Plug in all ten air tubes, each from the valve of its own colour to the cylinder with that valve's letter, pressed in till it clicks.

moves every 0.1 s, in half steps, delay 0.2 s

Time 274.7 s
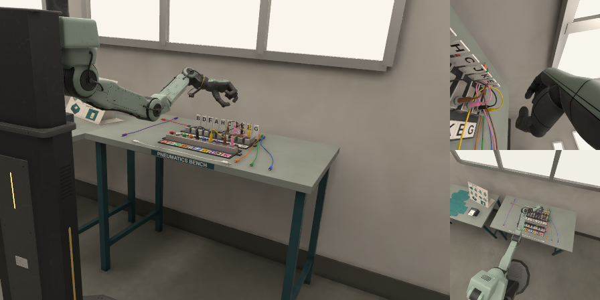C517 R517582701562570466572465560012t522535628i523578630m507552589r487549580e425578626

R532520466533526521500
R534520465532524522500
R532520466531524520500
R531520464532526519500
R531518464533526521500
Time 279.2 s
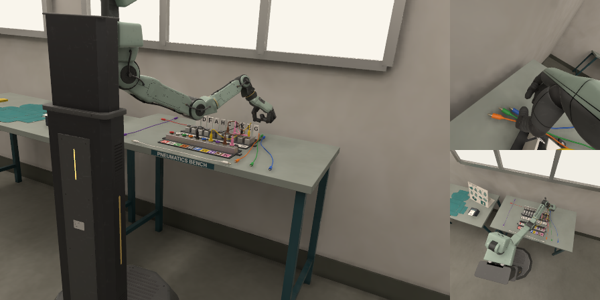C517 R560614733505597523597500477012t522534628i523578630m507552589r487549580e468583663

R497516499
R500508500
R500502500
hold
hold
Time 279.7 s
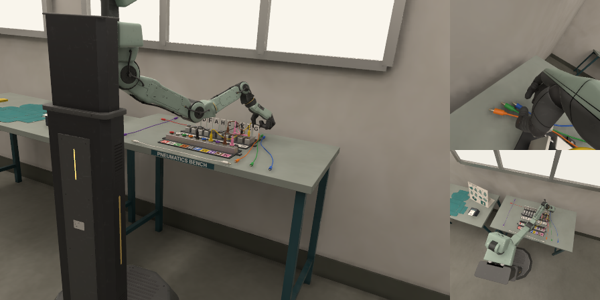C517 R560620733505597523597500477012t522534628i523578630m507552589r487549580e467585663

hold
R507502510504500499500t500496500i499503500
R513504520511500498500t500493500i499507500
R516504520512500497500t500490502i499510500
R516504520509500496500t499490504i498510503
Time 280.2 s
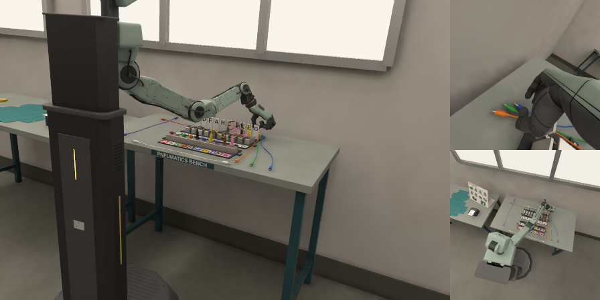C517 R561621736506596528597500477019t522529628i523583631m507552589r487549580e468584663

R516502520509500496500t499493503
R516504520512500497500
R516504520512500497500
R516504520511498498500
R517504522511498498500
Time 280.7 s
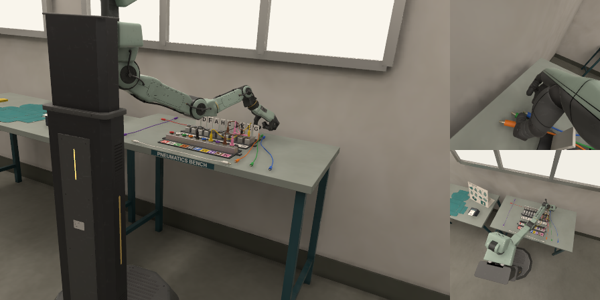C517 R566622742509592537597500478032t521521632i521591634m507552589r487549580e469580663

R513504520509500496500
R508500512508500497500
hold
R500500500
hold
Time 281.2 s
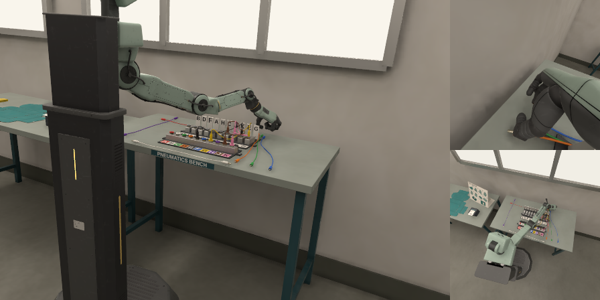C517 R569622746510590543598500478032t521521632i521591634m507552589r487549580e471576664

hold
R509502499t498496506i499504505
R515502497502500499500t499497505i499502503
R512500497t498496507i499504507
Rt499495509i499506510
R500498500t500494510i500506510
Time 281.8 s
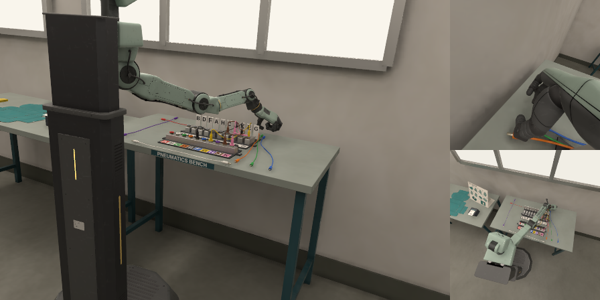C517 R571623745510589544598499478037t520517638i520595638m507552589r487549580e472574664

Ri500503506
hold
hold
hold
R500502500
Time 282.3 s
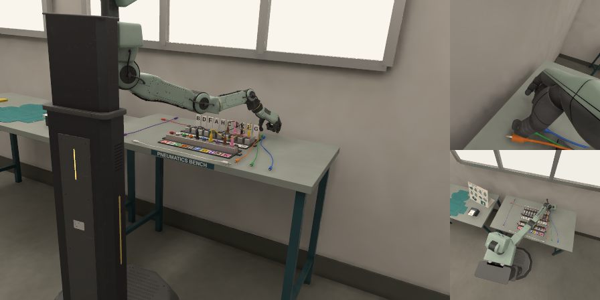C517 R571623745511589544598499478046t520512648i520601649m507552589r487549580e472574664

R500514500
R500526500
R500528500
R498520501
R491510501497500499500
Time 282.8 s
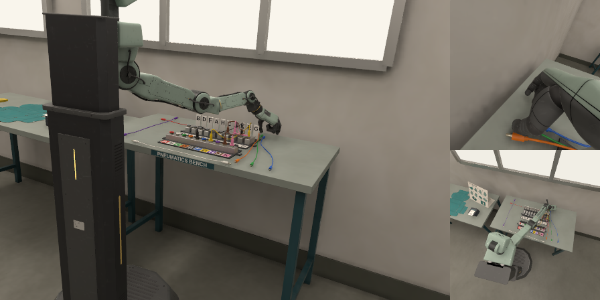C517 R571627745510589544598499478046t520511648i520601649m507552589r487549580e473574664

R482504502494500502500t498500500
R479504505491500501500
R480504506491500501500
R479504505491500501500t497498500
R478504503491500501500t496498500
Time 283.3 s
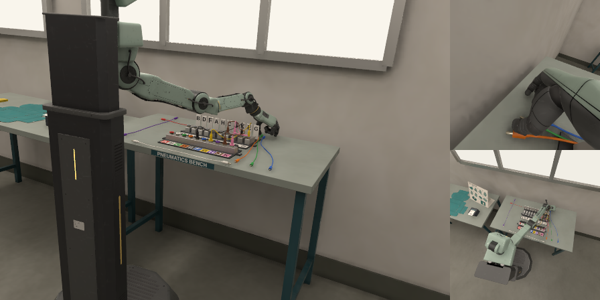C517 R567628746510591539598499478044t520513648i520601649m507552589r487549580e471574665

R478504503494500502500t496497500
R479504502494500502500
R479506502491500501500t497497499
R478506500491500501500
R477506499491500501500
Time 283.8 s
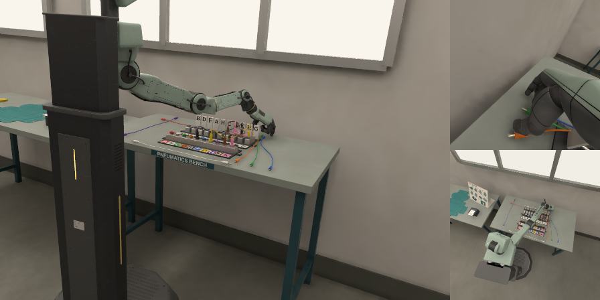C517 R563628746509594534597499478045t518513648i520601649m507552589r487549580e468576667

R480504499491500501500t498497500
R480504499491498501500
R479504497491498501500t498497500
R478504496491500501500
R481504496492500503500
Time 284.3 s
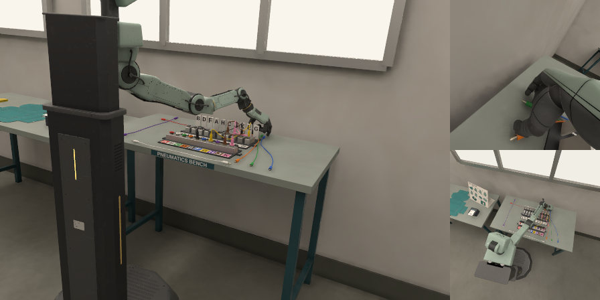C517 R557628746507596527598499478046t517511647i520601649m507552589r487549580e465578668

R489500498499500513500t499499500
R499496498503500522500
R502492499504500524500t502501501
R499494498505500521500t504501501
R491496501503500515500i500499500
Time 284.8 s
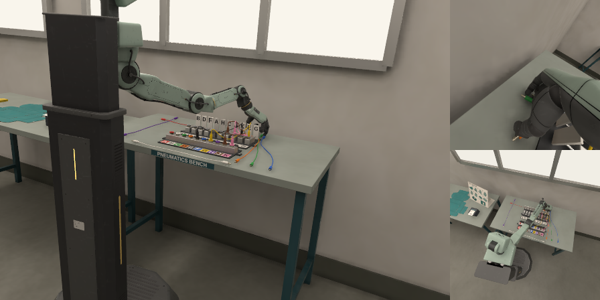C517 R554627745496597525597510478048t515510647i520601649m507552589r487549580e469570669

R486498500501500509500
R484500501i500498500
R487502502
R488502501i500499499
R490500500
